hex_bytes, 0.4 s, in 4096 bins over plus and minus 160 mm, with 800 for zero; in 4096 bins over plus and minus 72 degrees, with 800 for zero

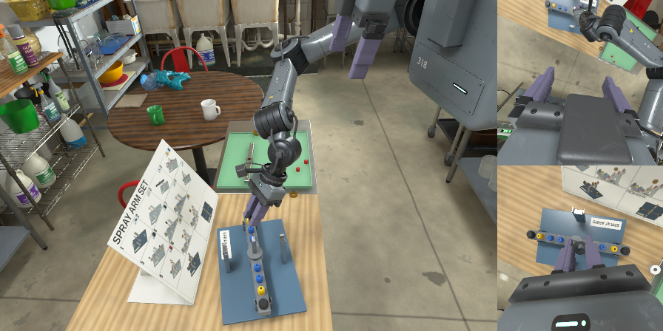R -45 652 585, -45 86 -23, -44 0 90, 23. L 163 233 586, -17 98 11, -13 -13 98, 94. Base. Camera 1687, -5 63 78, 100 8 0

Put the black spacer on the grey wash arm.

83A6F28DB80A7FF7EECF0800800800800800800000800800800
